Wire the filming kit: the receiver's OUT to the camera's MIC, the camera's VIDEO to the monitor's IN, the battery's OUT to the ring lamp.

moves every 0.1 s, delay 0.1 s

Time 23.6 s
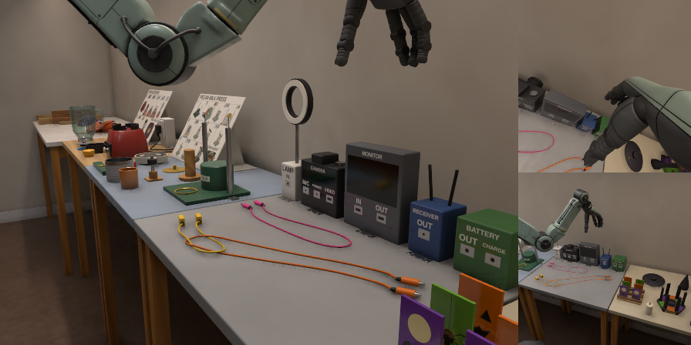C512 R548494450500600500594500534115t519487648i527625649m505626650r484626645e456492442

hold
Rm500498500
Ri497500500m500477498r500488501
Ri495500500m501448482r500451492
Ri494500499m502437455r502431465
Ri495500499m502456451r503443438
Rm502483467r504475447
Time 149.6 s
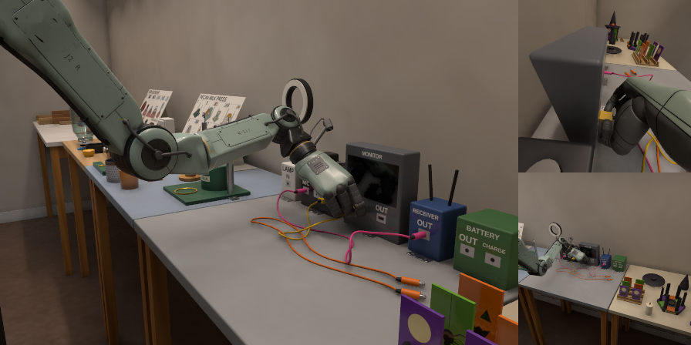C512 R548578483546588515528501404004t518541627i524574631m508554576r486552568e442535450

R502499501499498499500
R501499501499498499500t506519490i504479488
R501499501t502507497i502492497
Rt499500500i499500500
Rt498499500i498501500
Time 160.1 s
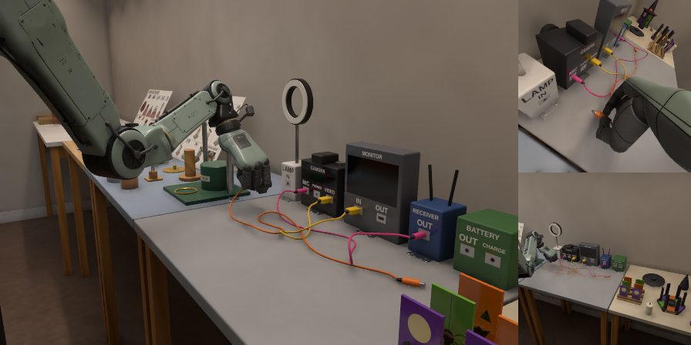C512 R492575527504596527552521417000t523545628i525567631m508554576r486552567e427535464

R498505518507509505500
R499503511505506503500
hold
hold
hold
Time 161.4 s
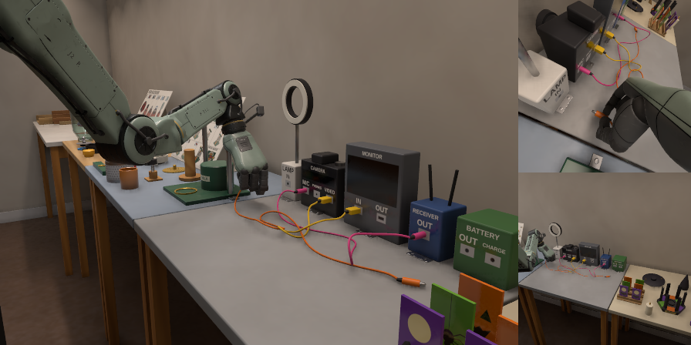C512 R494577535501594534543530415000t523545628i525567631m508554576r486552567e431530468

R524500514502498501500
R524500515498499499500
R522500513493500495500
R517499511491500494500
R513499509493500495500
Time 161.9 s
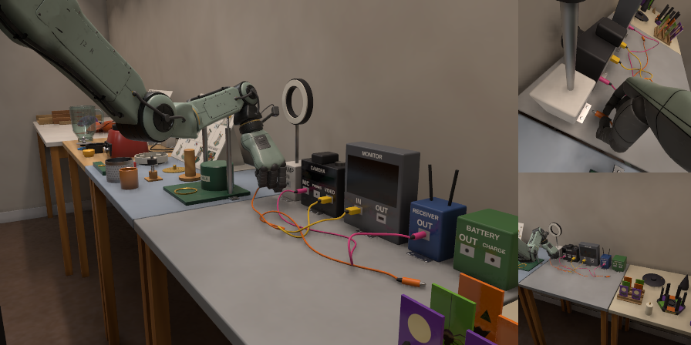C512 R505578541504596527545522414000t523545628i525567631m508554576r486552567e439518478

R510499506496500497500
R507499504
R505499503
hold
R503500502
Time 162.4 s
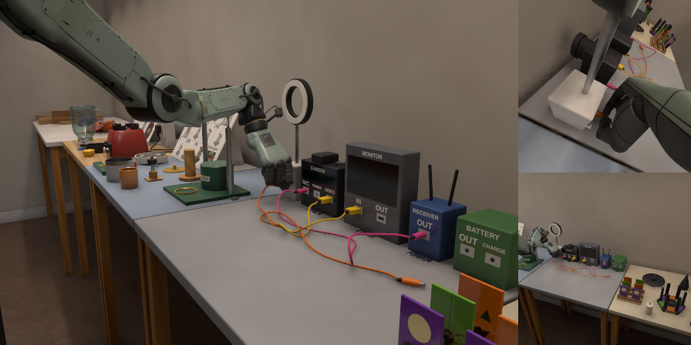C512 R509577543506597523546518413000t523545628i525567631m508554576r486552567e441512483

hold
hold
hold
Rt503525484i506475481
hold
hold
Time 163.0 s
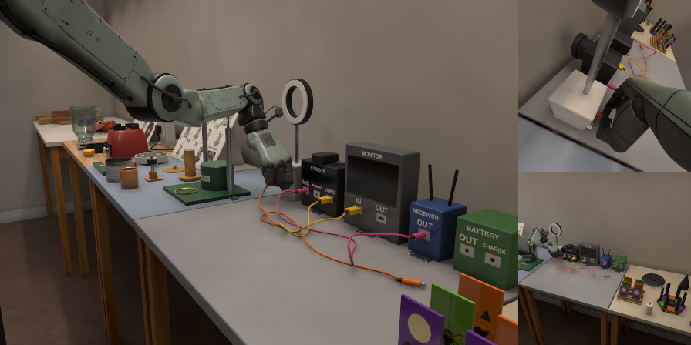C512 R509578543507597523546518413000t522545628i525568631m508554576r486552567e441512483

R504499503
R506499504
R507499506
R509499507
R509499507
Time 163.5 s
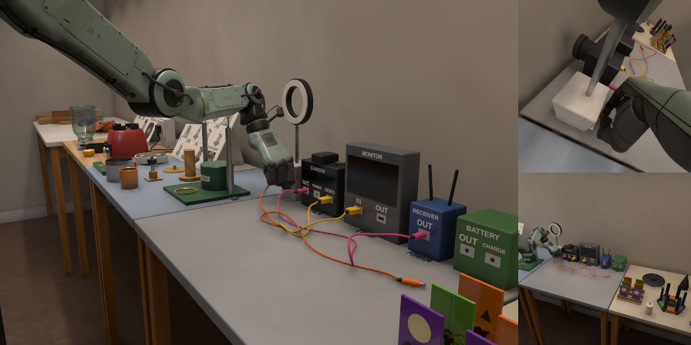C512 R510578544506597523546518413000t521545628i524568631m508554576r486552567e443508485

R509498507
R508498507
hold
hold
hold
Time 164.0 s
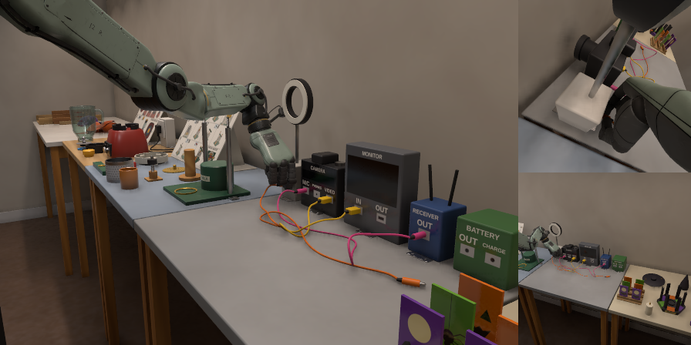C512 R511577545506597523545518412000t518546628i524568631m508554576r486552567e444507485

hold
R505498505
R503498504
R502499502
R500499501t506519489i505480487
Rt502507497i502493497
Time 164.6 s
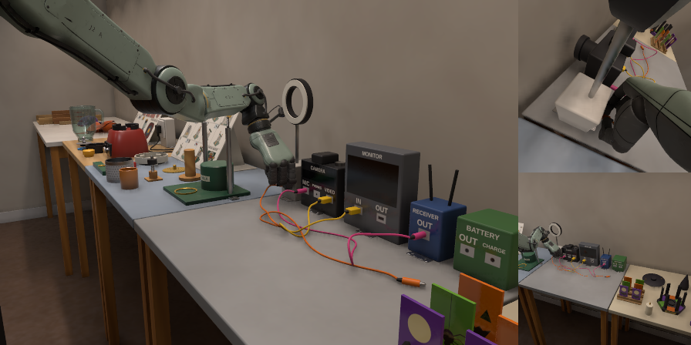C512 R511577544507597523545518413000t519545628i524568631m508554576r486552567e443509484

Rt499500500i500500501
Rt499499500i500501500
hold
Rt500499500i500500499
Rt500497499i499502499
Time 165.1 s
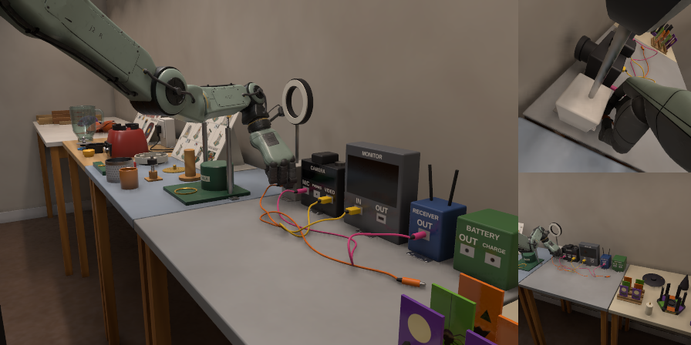C512 R511577545507597523546518413000t518544628i524570632m508554576r486552567e443508484

Rt500495499i499503499
Rt500497500i499503500
Ri500502500
Rt502500501m500499506r500498505
Rt503500501i500499500m500499507r500497508
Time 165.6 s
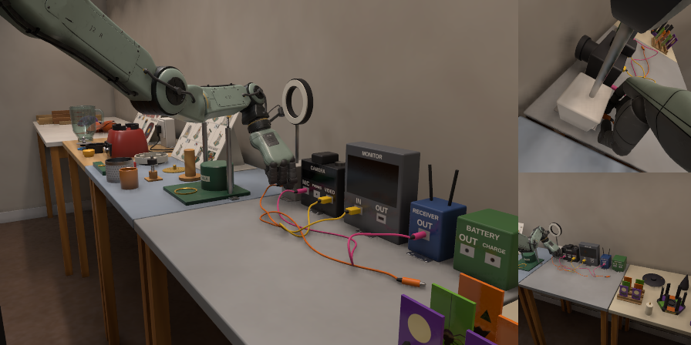C512 R511577545506597523546518413004t518540628i524574631m508553576r486552568e443508485

Rt503500501i500499500m500500507r500497508
Rm500500507r500499506
Rm500500506r500500504
R499499499t501498500i500501500m500499504r500500503
R497497497t501497500i500503500m500500502
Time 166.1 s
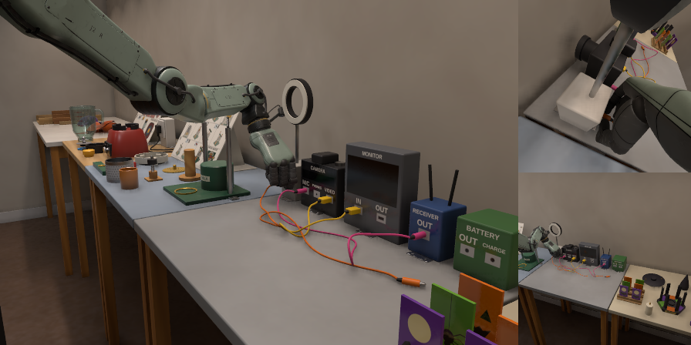C512 R511577545506597523546518413004t521540629i524573631m508552588r487548578e443509484

R494495495
R490490490t500498500
R487487484m500500501
R490486475
R495487466499500500500
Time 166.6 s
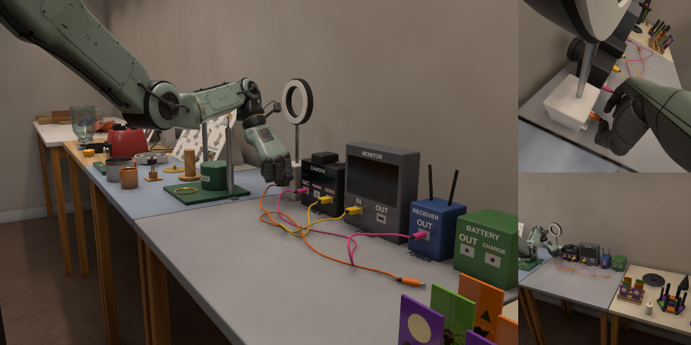C512 R506572539507597524546518413008t522537629i524576631m508552589r487548580e438520477

R505492458499501500500
R514496453499503500500
R519499449499503500500
R521501448499502500500
R522502448499502500500
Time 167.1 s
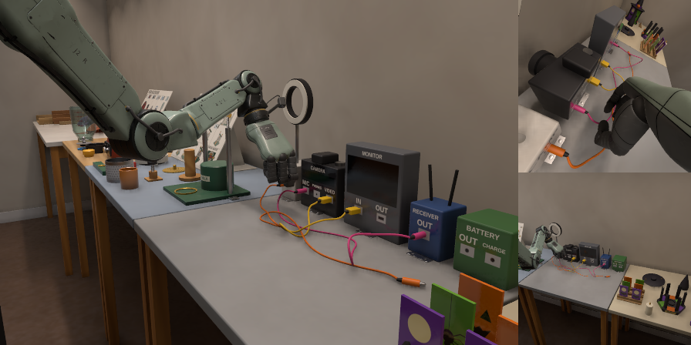C512 R513569511508597523543517411009t522536629i524576631m508552590r487548580e437532461

R521501448499502499500
R521501448499502499500
R522501448499503499500
R522501448499505499500
R521501449498507499500
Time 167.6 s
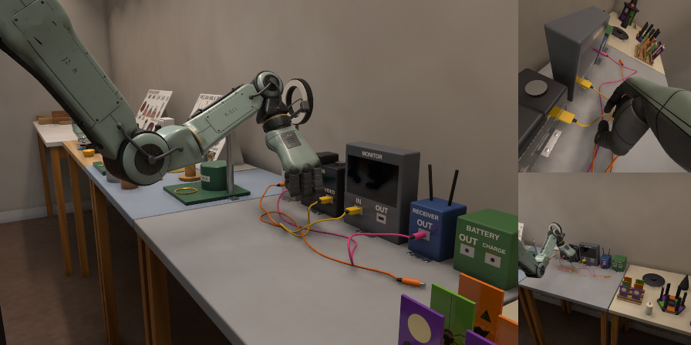C512 R524570483510597521539516409009t522536629i524576631m508552590r487548580e439538446

R521501449497511499500
R521501450496515498500
R521501450496518498500
R521501449495518499500
R521500449495518499500
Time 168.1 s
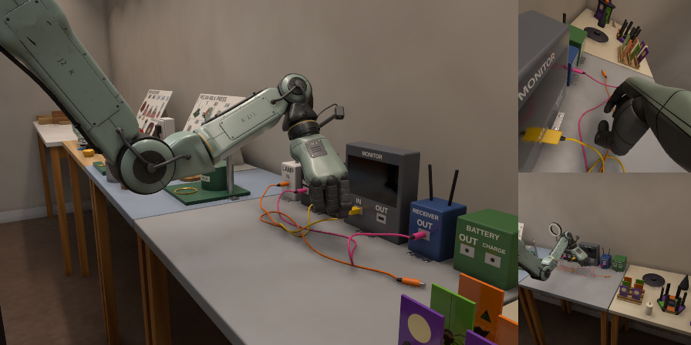C512 R535570457516598513515511402009t522536629i524576631m508552590r487548580e446537439

R521501449496518499500
R521504450496517499500
R520507452495517499500
R518510459496516500500
R515513466497513500500
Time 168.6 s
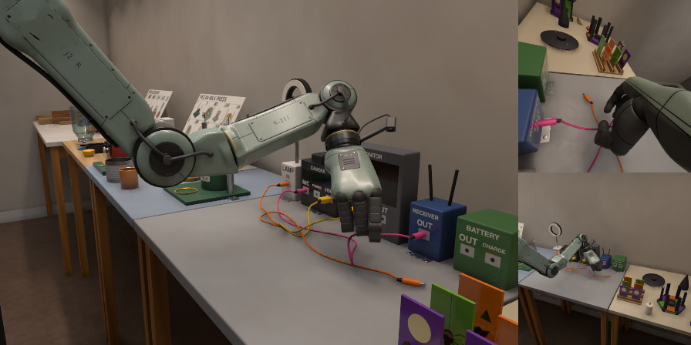C512 R547574427518598499480503402009t522536629i524576631m508552590r487548580e458531433

R510512476497510500500
R506509485498506500500
R503505493499503499500
hold
hold
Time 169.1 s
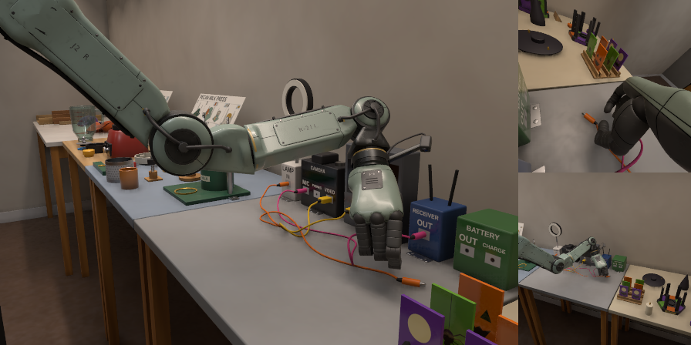C512 R551578419518598494469500405009t522536629i524576631m508552590r487548580e462528431

hold
hold
R503504500500502500500
R506508499500505501500
R509512498500508501500
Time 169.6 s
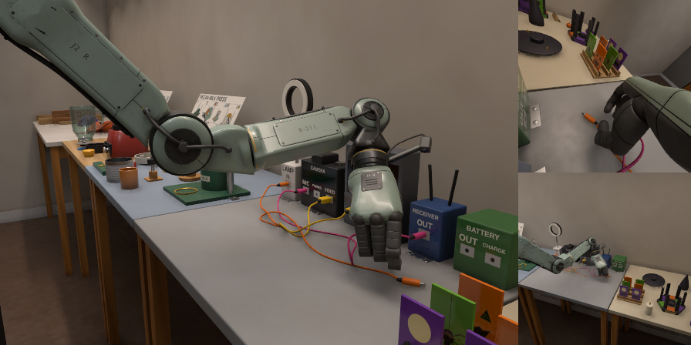C512 R551579419518598494467500406009t522536629i524576631m508552590r487548580e465525431

R511515497500509500500
R507515498500506500500
R503512499
R501508499
R500505500
